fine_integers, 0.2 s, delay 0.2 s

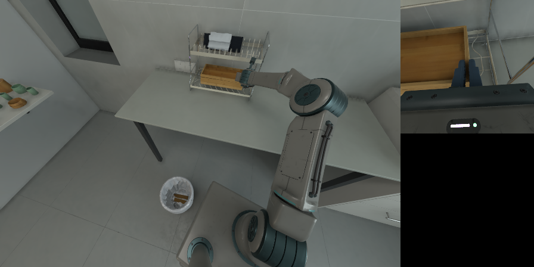R 799 315 920, 82 21 -54, 23 -97 -2, 6. Base. Head 29 55. Camera -13 185 1413, 50 28 -82, 48 -88 0
79921,31458,92035,-26309,-2871,-14342,616,0,0,0,5041,9564

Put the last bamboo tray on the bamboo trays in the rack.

79929,31474,92316,-26308,-2868,-14342,3016,0,2,0,5020,9558
